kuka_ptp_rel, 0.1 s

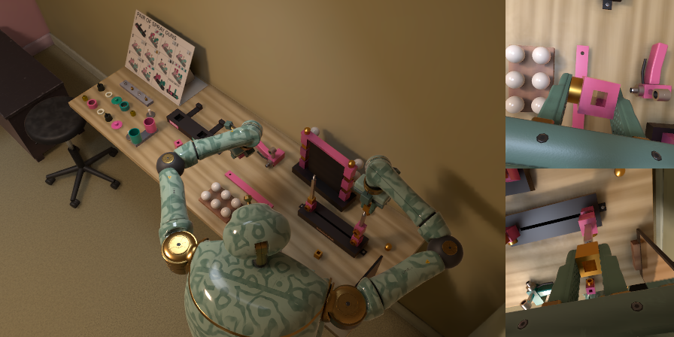R joints 109 48 -87 105 142 -123 -56, 476 -232 283, 0 -1 -100, -40 -92 0, 22. L joints 100 37 -90 87 109 -121 -33, 596 278 221, 22 35 -91, 84 -54 0, 40. Torso joints 299. Base. Camera -411 -201 1641, 54 23 -81, 35 -94 -3

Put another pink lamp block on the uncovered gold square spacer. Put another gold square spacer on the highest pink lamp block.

R: PTP_REL {A1 0.07, A2 0.06, A3 -0.02, A4 0.25, A5 0.06, A6 0.03, A7 0.18}
R: GRIP(0.0)
L: PTP_REL {A1 1.79, A2 -2.90, A3 -1.14, A4 -0.49, A5 2.86, A6 -1.56, A7 3.85}
L: GRIP(30.3)
